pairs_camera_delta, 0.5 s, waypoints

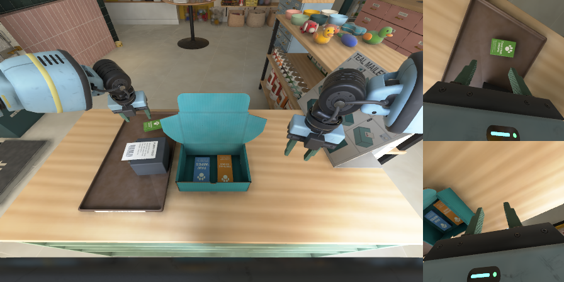R 255 37 470, 0 64 77, 94 26 -21, 44. L -287 -95 620, -9 37 93, 97 -17 17, 71. Base. Head 0 50. Camera 539, 0 -64 -77

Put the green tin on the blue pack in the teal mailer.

R: position x=+0 y=+0 z=+0 rotation rx=+0.0 ry=+0.0 rz=+0.0 | L: position x=+15 y=-26 z=+70 rotation rx=+1.9 ry=-2.2 rz=-2.4 | base forward=+0 left=+0 turn_left=+0.0 | head pan=+0.1 tilt=+0.0
